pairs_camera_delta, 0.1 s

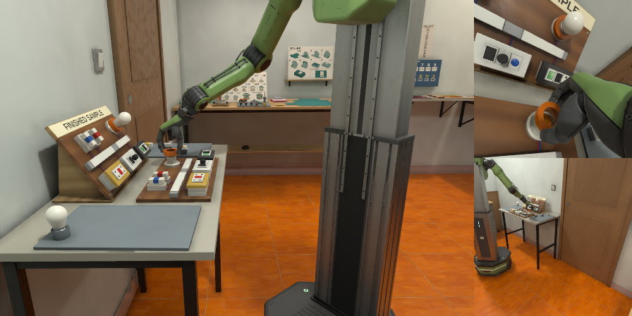R -246 -31 1268, -2 96 29, -91 -14 38, 50, tips 15 14 124, 24 78 125, 6 78 125, -10 43 56. Base. Camera 1200, -1 -96 -28

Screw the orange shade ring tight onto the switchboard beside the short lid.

position x=+1 y=+0 z=-1 rotation rx=-0.3 ry=+0.4 rz=+0.2 grip=-15 thumb thumb_x=+1 thumb_y=+15 thumb_z=-2 index index_x=-1 index_y=-7 index_z=-1 middle middle_x=+0 middle_y=-8 middle_z=-2 ring ring_x=+0 ring_y=+0 ring_z=+0 | base forward=+0 left=+0 turn_left=+0.0
